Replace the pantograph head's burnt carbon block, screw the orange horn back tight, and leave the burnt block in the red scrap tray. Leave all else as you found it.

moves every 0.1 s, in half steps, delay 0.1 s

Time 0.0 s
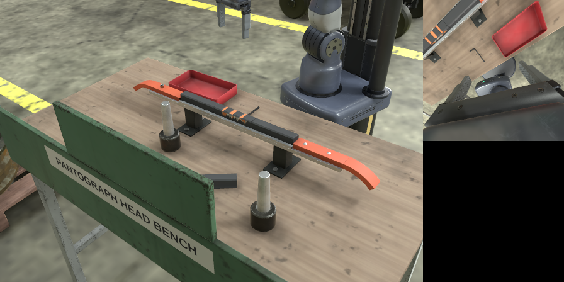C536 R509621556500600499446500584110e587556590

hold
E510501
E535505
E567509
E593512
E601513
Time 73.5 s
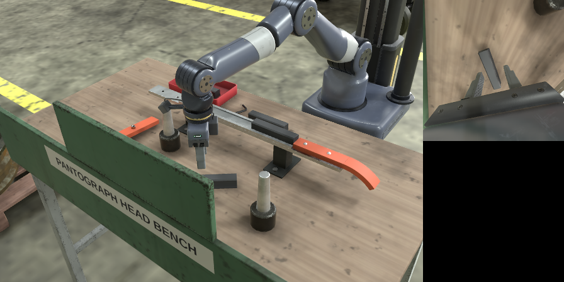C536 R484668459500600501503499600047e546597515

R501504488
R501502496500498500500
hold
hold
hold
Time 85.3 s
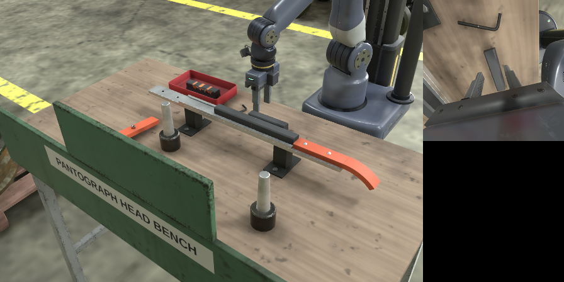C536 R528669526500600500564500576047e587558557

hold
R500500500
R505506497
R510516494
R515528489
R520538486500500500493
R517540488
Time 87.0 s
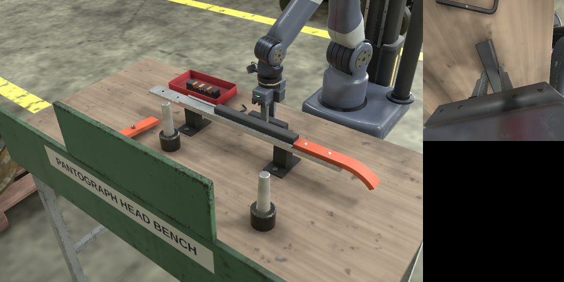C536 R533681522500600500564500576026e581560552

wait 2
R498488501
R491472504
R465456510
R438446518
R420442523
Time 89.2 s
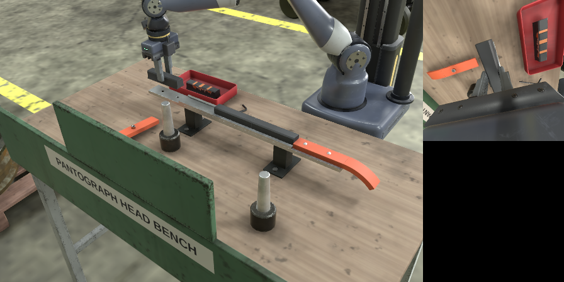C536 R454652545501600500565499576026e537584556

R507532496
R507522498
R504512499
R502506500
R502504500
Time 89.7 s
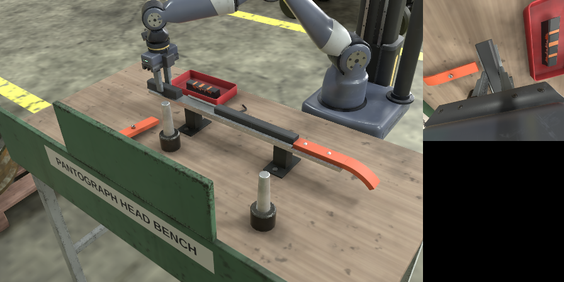C536 R454660544500600500565500576026e536585556

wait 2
R505502497
R508502494
R515502489
R523502483
R531502477
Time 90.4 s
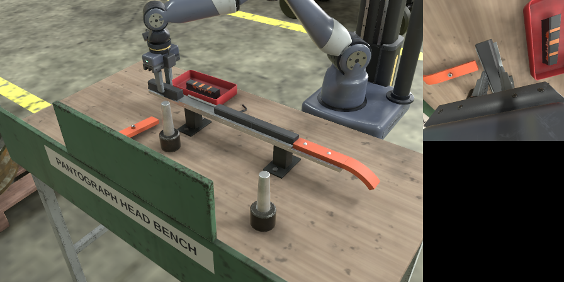C536 R455660543500600500565500576026e537584555

R536502472
R546502462
R560502451
R573504440
R577504437
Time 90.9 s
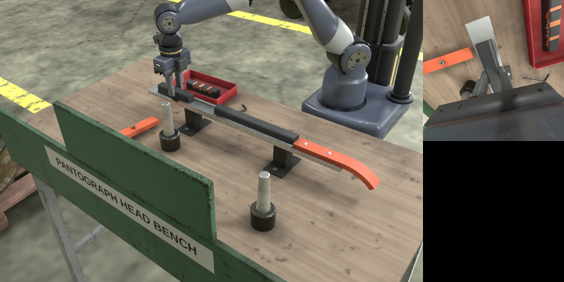C536 R465660535499600501565500576026e545578552

R573504440
R562504447
R549504461
R536504472
R525504482
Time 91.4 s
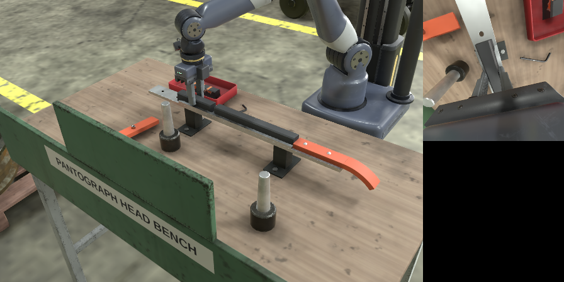C536 R480660522500600500565500576026e555571548

R518504486
hold
R513504491
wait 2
R507502496
R502502500500500500518
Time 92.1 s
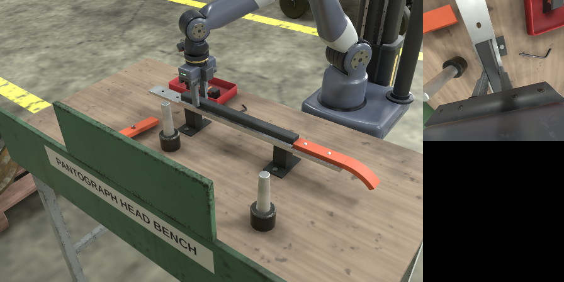C536 R482660520500600500565500576026e557570548

hold
R502500500
hold
hold
R500492500
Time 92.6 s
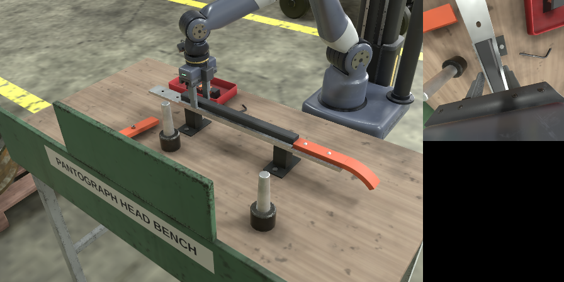C536 R482660520500600500565500576044e556571548

R500484500
R498474501500496500500
R491466502500488500506
R472464503500472500500
R453470505501454502500
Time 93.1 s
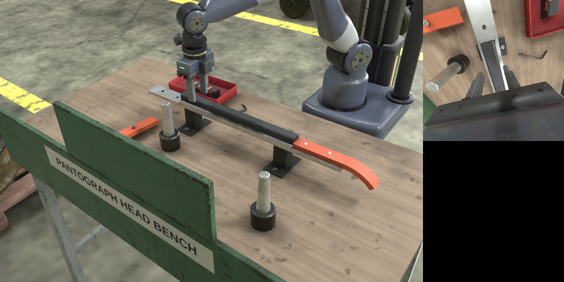C536 R480654520500600500559500580049e557570548

R432486508503432505500
R418502508502416507500
R409520508500410506500
R407534508499406506500
R410548506499408506500
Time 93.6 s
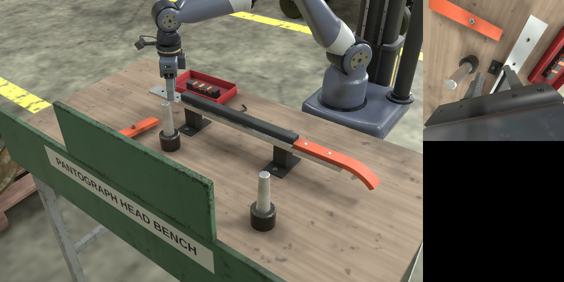C536 R459654522495600499491500600050e544579547

R414556505496412507500
R427554504496424507500
R443544504497438505500
R463528501497460503500
R479516501498478501500
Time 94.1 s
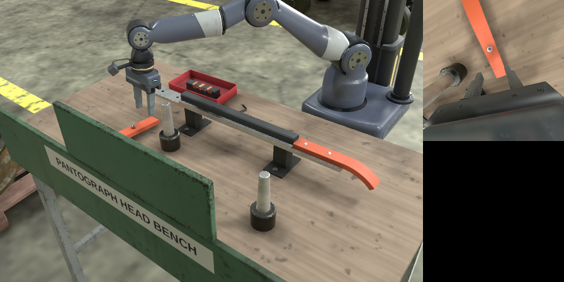C536 R439668523493599492429500570050e527599547

R492506500500488502500
R498502501
hold
hold
hold
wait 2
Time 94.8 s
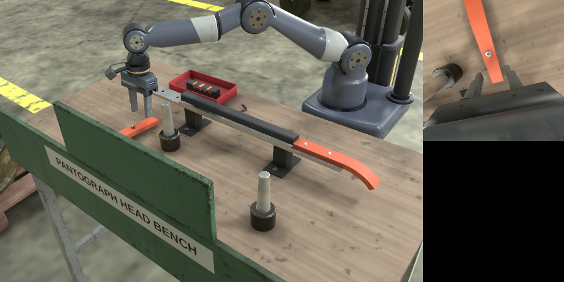C536 R437669523493599491424500565050e524604547

hold
hold
R504496501
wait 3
R505506503
R510514509
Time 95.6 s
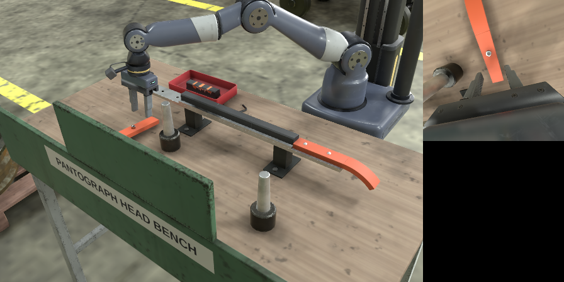C536 R437669523493599491424500565050e524604547

R517526516
R522538520500500502494
R518538517
R514534512498500500500
R507522506
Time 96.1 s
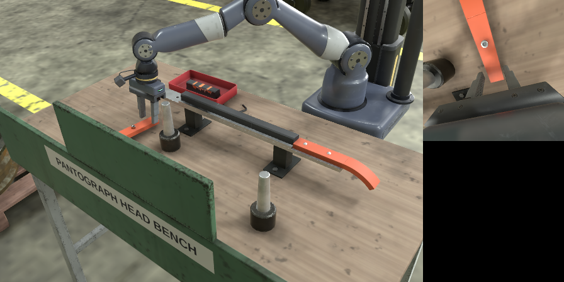C536 R441678527492599491424500565044e527599549

R503512503
hold
hold
R502498500500500500460
R502498500500500500460
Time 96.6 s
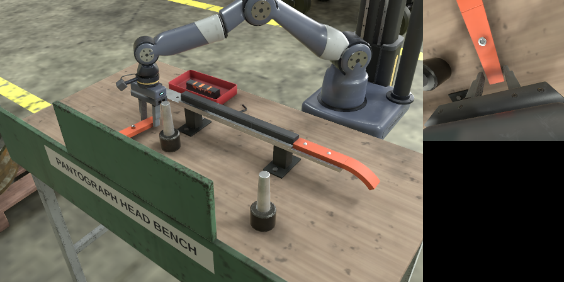C536 R442681528492599490424500565044e526599550

R502500500500500500460
R502498500500500500465
hold
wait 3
R502484500
R504466501500504500500
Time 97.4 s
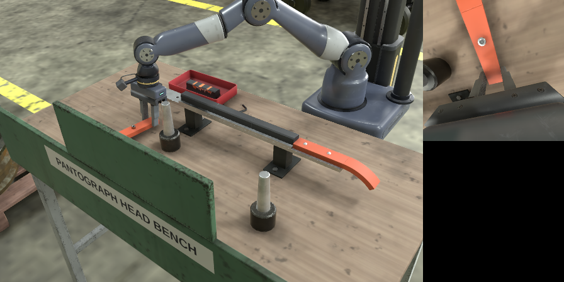C536 R442681528492599490424501565033e526600550

R507434504500514502500
R513408507500528500500
R520402509500544498500
R528416511502556499500
R535432515503570497500
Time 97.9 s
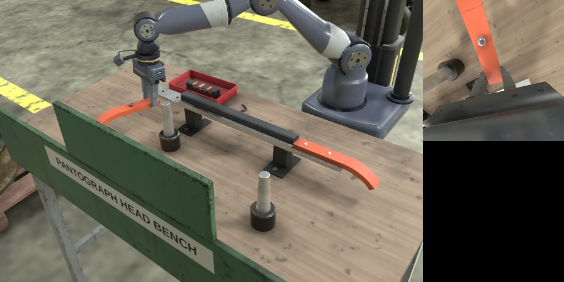C536 R445661529492600494444500583033e531592550

R541448518501580496500
R544462521501590494500
R547472520500596494500
R547484518498596493500
R545492517497590495500
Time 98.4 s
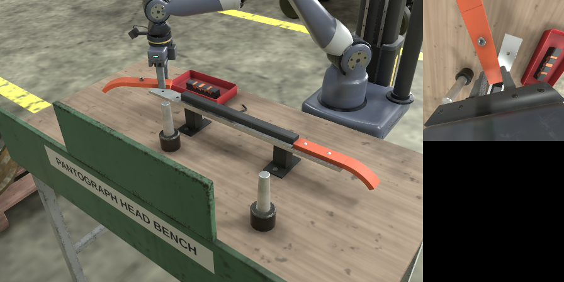C536 R456650534497600501524500597033e540582552

R534508513499568498500
R523524508499544498500
R511528505498522500500
R503520503
R502508500501500502500
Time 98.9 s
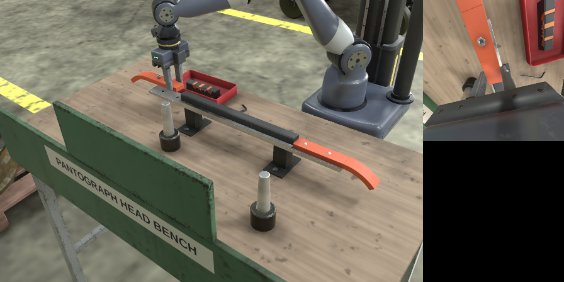C536 R463655537501600499565501576033e544578554

hold
hold
R502496500502500500500
hold
hold
R502502499
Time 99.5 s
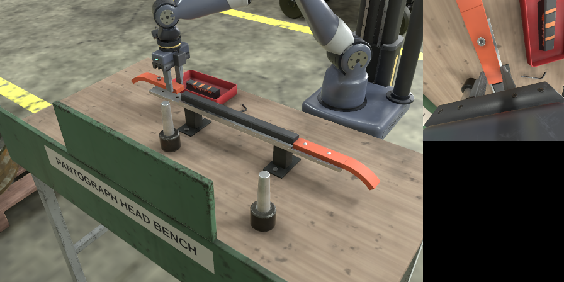C536 R463656536501600500565500576033e544578553

R505506497
R507508496
R510510494
R507512496
R504510499
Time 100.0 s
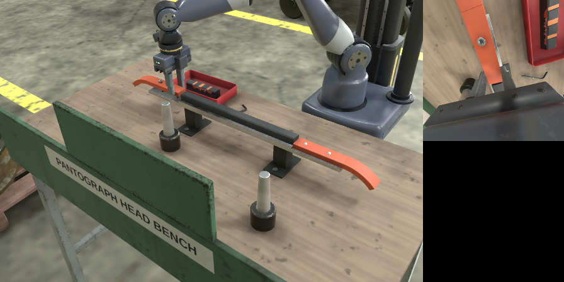C536 R464658535501600500565500576033e544578553

R502510500
R502510500
R501512502
R501512502
R501514502
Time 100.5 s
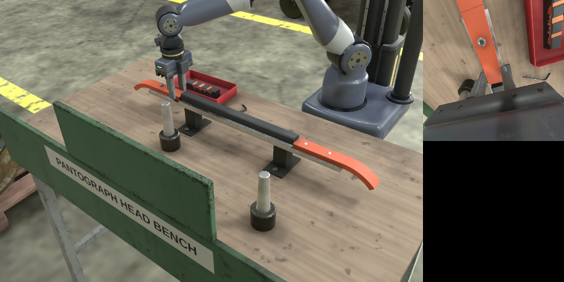C536 R465662535500600500565500576033e544578553

R502518500
R502516500
R501514502
R501508502
R501502502
hold
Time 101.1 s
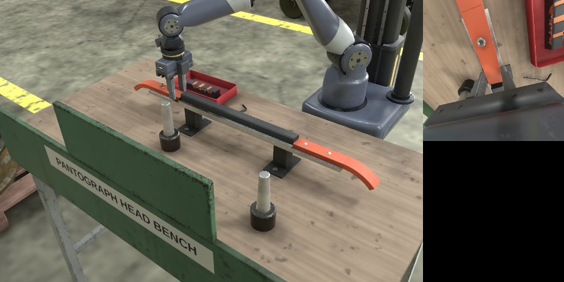C536 R465662535499600499565501576033e544578553

hold
R501496502500500498511
R501488502
R496480507
R489478512500500500486
